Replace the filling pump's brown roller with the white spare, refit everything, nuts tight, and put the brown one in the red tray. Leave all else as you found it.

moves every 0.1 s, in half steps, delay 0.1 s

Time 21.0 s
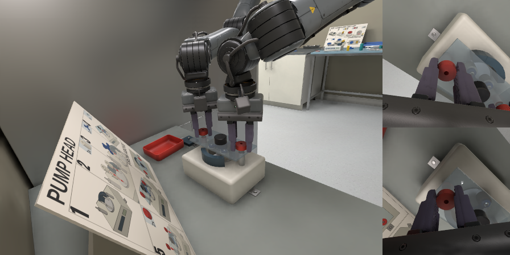C524 R501565382500600500599500513027e543498458 L523565356500600500403500523026e597480375

R500498500500380500500 L500498498500384500500
R500498500500380500500 L500498498500384500500
R500498500500380500500 L500498498500384500500
R500498502500382502500 L500498498500384500500
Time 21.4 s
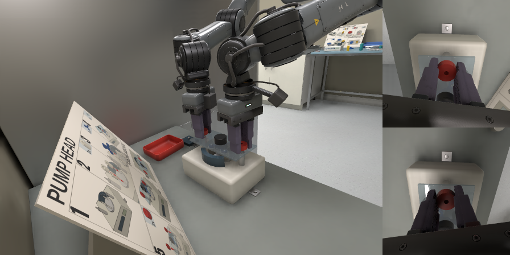C524 R501564381500600500551500586027e537490456 L523565356500600500421501439026e600486377

R500498502500382502500 L502498498500384500500
R500498502500382500500 L502498498500384500500
R500498502500382500500 L502498498500384500500
R500498502500382500500e494476487 L502498500500384500500
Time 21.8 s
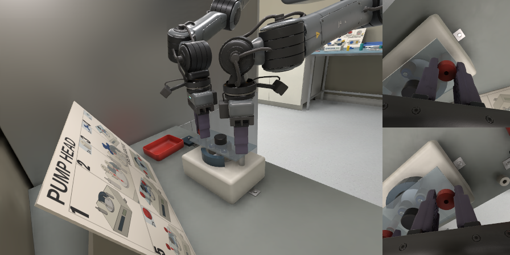C524 R501564381500600500476500597027e532482453 L523564356500600500486500401026e603494382

R500498502500382500500 L502498500500384500500
R500498502500382500510 L502498500500384500510
R500498502500382500508 L502498500500384500509
R500498502502390500500 L502498500500392500500
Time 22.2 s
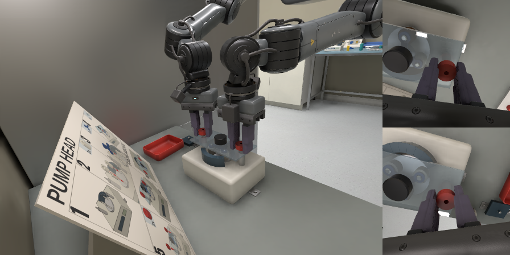C524 R501564381500600499405500532026e532476450 L523564355500600500576500435026e606501388

R500498500500432500500 L502498502500432500500
R502500498500476500500
L500502502
R500500500
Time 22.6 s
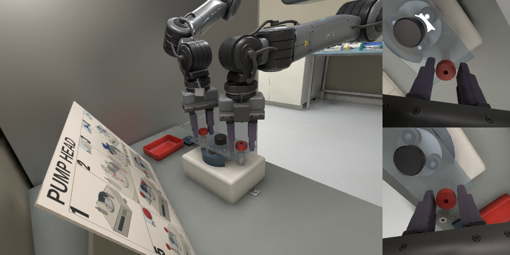C524 R501564382500600500402500480034e532474448 L523564355500600500598500482035e606502391

hold
hold
hold
R500500500500550500500e496514512 L500500500500548500500
R500500500500598500500 L500500500500598500500
